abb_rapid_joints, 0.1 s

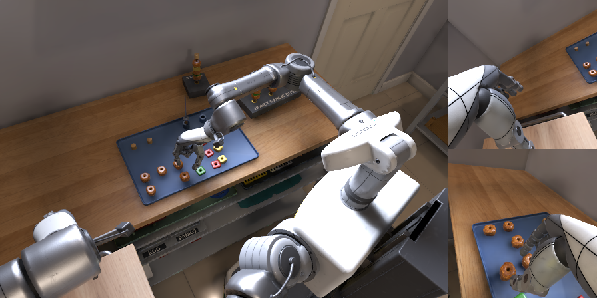R joints 80 35 -63 108 -116 64 -111, 508 121 67, -16 30 -94, 88 48 0, 22, tips 14 24 134, 16 78 136, 7 47 80, -11 44 71. L joints 124 128 -86 108 -75 90 -172, 359 505 324, 0 0 -100, -100 0 0, 104, tips 9 10 133, 25 -112 135, 6 -113 135, -11 -113 131. Torso joints 555. Camera 33 485 967, 39 -45 -80, -69 -72 6
T_ROB_R: MoveAbsJ [79.5,35.3,-63.2,107.9,-116.5,64.2,-110.8], vmax, fine, tool0;
T_ROB_R: g_MoveTo 21.9;
T_ROB_R: Set_thumb [14.2,24.2,134.2];
T_ROB_R: Set_index [16.0,77.8,135.7];
T_ROB_R: Set_middle [7.0,46.9,80.0];
T_ROB_R: Set_ring [-10.5,43.6,71.0];
T_ROB_L: MoveAbsJ [123.7,128.3,-85.6,108.4,-74.8,90.2,-172.1], vmax, fine, tool0;
T_ROB_L: g_MoveTo 103.7;
T_ROB_L: Set_thumb [8.8,10.0,133.1];
T_ROB_L: Set_index [24.9,-112.5,134.8];
T_ROB_L: Set_middle [6.5,-112.6,135.3];
T_ROB_L: Set_ring [-11.3,-113.3,131.3];
Set_torso [554.8];

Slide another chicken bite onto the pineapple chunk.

T_ROB_R: MoveAbsJ [79.0,34.6,-63.8,107.5,-117.2,63.7,-111.1], vmax, fine, tool0;
T_ROB_R: g_MoveTo 22.0;
T_ROB_R: Set_thumb [13.9,24.6,134.2];
T_ROB_R: Set_index [15.8,77.5,135.7];
T_ROB_R: Set_middle [7.0,47.0,80.3];
T_ROB_R: Set_ring [-10.5,43.6,71.1];
